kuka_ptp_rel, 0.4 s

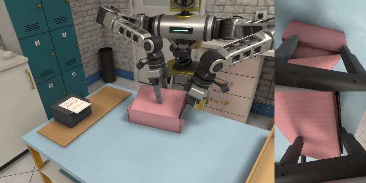R joints 111 16 -112 95 -74 58 -18, 455 22 95, 14 24 -96, -99 -1 -15, 76. L joints 105 40 -112 92 -65 63 -43, 486 128 78, 1 -33 -94, 100 4 0, 90. Torso joints 360. Base. Camera 1130 250 534, -77 -39 -50, -42 91 -6

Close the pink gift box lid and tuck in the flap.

R: PTP_REL {A1 -1.04, A2 0.14, A3 -1.33, A4 2.07, A5 -2.24, A6 -2.11, A7 2.11}
R: GRIP(74.7)
L: PTP_REL {A1 -0.04, A2 -0.06, A3 -0.01, A4 -0.07, A5 0.00, A6 -0.01, A7 -0.01}
